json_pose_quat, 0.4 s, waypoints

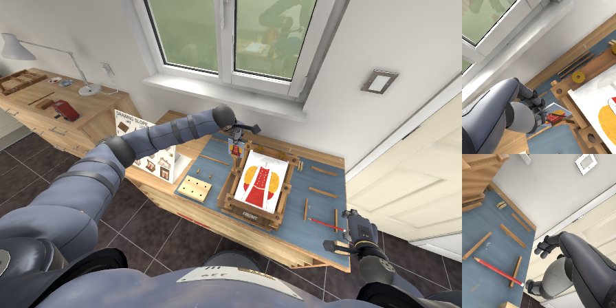R 316 -413 929, 26 -26 -93, 91 -24 33, 50, tips 15 14 124, 24 79 125, 6 79 125, -10 40 66, -22 39 60. L 580 31 1061, -4 2 -100, -96 28 4, 0, tips 15 -38 124, 24 -52 125, 6 -52 125, -9 -41 57, -21 -40 52. Base. Head 6 52. Camera 125 8 1559, 61 6 -79, 11 -99 0
{"right": {"position": [0.316, -0.413, 0.929], "rotation": [0.185, 0.786, 0.588, 0.030], "gripper": 0.050, "thumb": [0.015, 0.014, 0.124], "index": [0.024, 0.079, 0.125], "middle": [0.006, 0.079, 0.125], "ring": [-0.010, 0.040, 0.066], "little": [-0.022, 0.039, 0.060]}, "left": {"position": [0.580, 0.031, 1.061], "rotation": [0.008, 0.600, -0.800, -0.020], "gripper": 0.000, "thumb": [0.015, -0.038, 0.124], "index": [0.024, -0.052, 0.125], "middle": [0.006, -0.052, 0.125], "ring": [-0.009, -0.041, 0.057], "little": [-0.021, -0.040, 0.052]}, "base": [0.000, 0.000, 0.000], "head": [0.105, 0.909]}

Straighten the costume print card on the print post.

{"right": {"position": [0.316, -0.412, 0.929], "little": [-0.021, 0.039, 0.060]}, "left": {"position": [0.580, 0.034, 1.061], "rotation": [-0.003, 0.604, -0.797, -0.013], "gripper": 0.001, "thumb": [0.016, -0.048, 0.121], "index": [0.023, -0.046, 0.123], "middle": [0.005, -0.048, 0.123], "ring": [-0.010, -0.042, 0.056], "little": [-0.021, -0.042, 0.051]}}
